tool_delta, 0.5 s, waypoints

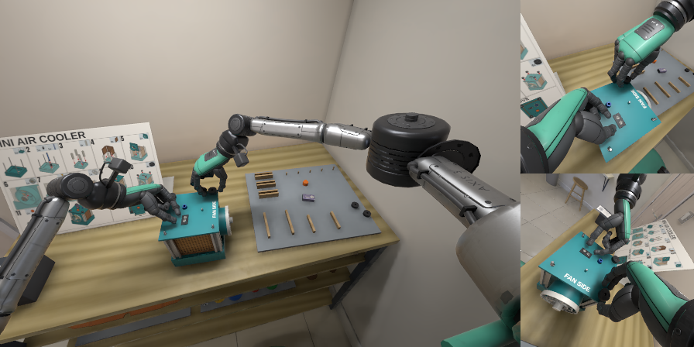R -142 446 418, -1 100 0, -98 -1 -18, 32, tips 15 23 124, 24 70 126, 6 70 125, -10 39 64, -21 38 58. L -226 450 329, 60 77 -22, -4 -25 -97, 5, tips 15 -32 124, 16 -60 124, 6 -44 74, -10 -40 66, -22 -39 59. Base. Head -14 41. Camera 616, 0 67 74, 100 0 0

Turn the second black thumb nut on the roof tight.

R512521500500500500499t500500500i500500500m500500500r500501501l500500500 L489498514497499498516t500500500i492468502m499500500r500500499l501500500 B500500500 E500500
